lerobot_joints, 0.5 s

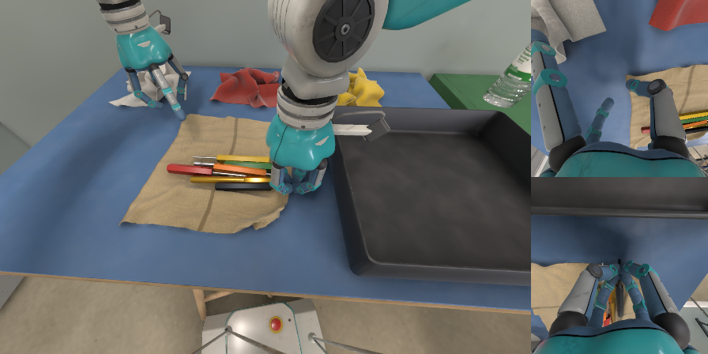R joints 72 31 -93 109 68 -72 -29, 332 -82 21, -1 0 -100, -57 82 0, 0, tips 0 -5 122, 6 0 122, 0 9 122, -8 0 122. L joints 72 24 -77 53 -94 72 -24, 565 130 46, -1 -9 -100, 42 -90 8, 28, tips 0 21 123, 96 0 109, 0 -21 123, -96 0 109. Torso joints 491. Base. Head -9 52. Camera 151 -11 278, 61 -9 -79, -15 -99 0
{"right_j1.pos": 71.7, "right_j2.pos": 30.9, "right_j3.pos": -93.5, "right_j4.pos": 108.7, "right_j5.pos": 68.5, "right_j6.pos": -71.6, "right_j7.pos": -28.6, "right_grip.pos": 0, "right_thumb_x.pos": 0.0, "right_thumb_y.pos": -5.2, "right_thumb_z.pos": 121.6, "right_index_x.pos": 6.2, "right_index_y.pos": 0.0, "right_index_z.pos": 122.0, "right_middle_x.pos": 0.0, "right_middle_y.pos": 8.5, "right_middle_z.pos": 121.9, "right_ring_x.pos": -8.2, "right_ring_y.pos": 0.0, "right_ring_z.pos": 121.8, "left_j1.pos": 72.1, "left_j2.pos": 24.4, "left_j3.pos": -76.6, "left_j4.pos": 52.9, "left_j5.pos": -94.1, "left_j6.pos": 72.3, "left_j7.pos": -24.2, "left_grip.pos": 23, "left_thumb_x.pos": 0.0, "left_thumb_y.pos": 20.9, "left_thumb_z.pos": 123.3, "left_index_x.pos": 96.2, "left_index_y.pos": 0.0, "left_index_z.pos": 108.6, "left_middle_x.pos": 0.0, "left_middle_y.pos": -20.9, "left_middle_z.pos": 123.1, "left_ring_x.pos": -96.1, "left_ring_y.pos": 0.0, "left_ring_z.pos": 108.7, "t1.pos": 491.4, "forward.pos": 0.0, "left.pos": 0.0, "turn_left.pos": 0.0, "pan.pos": -8.6, "tilt.pos": 51.7}

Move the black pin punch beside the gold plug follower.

{"right_j1.pos": 72.2, "right_j2.pos": 31.3, "right_j3.pos": -93.1, "right_j4.pos": 109.2, "right_j5.pos": 69.0, "right_j6.pos": -72.0, "right_j7.pos": -28.6, "right_grip.pos": 0, "right_thumb_x.pos": 0.0, "right_thumb_y.pos": 13.4, "right_thumb_z.pos": 107.5, "right_index_x.pos": -21.6, "right_index_y.pos": 0.0, "right_index_z.pos": 99.1, "right_middle_x.pos": 0.0, "right_middle_y.pos": -19.2, "right_middle_z.pos": 99.7, "right_ring_x.pos": 17.9, "right_ring_y.pos": 0.0, "right_ring_z.pos": 100.8, "left_j1.pos": 72.1, "left_j2.pos": 24.4, "left_j3.pos": -76.6, "left_j4.pos": 52.9, "left_j5.pos": -94.1, "left_j6.pos": 72.3, "left_j7.pos": -24.2, "left_grip.pos": 22, "left_thumb_x.pos": 0.0, "left_thumb_y.pos": 20.8, "left_thumb_z.pos": 123.3, "left_index_x.pos": 95.6, "left_index_y.pos": 0.0, "left_index_z.pos": 108.6, "left_middle_x.pos": 0.0, "left_middle_y.pos": -21.1, "left_middle_z.pos": 123.3, "left_ring_x.pos": -96.3, "left_ring_y.pos": 0.0, "left_ring_z.pos": 108.6, "t1.pos": 491.4, "forward.pos": 0.1, "left.pos": 0.0, "turn_left.pos": 0.0, "pan.pos": -8.6, "tilt.pos": 51.7}
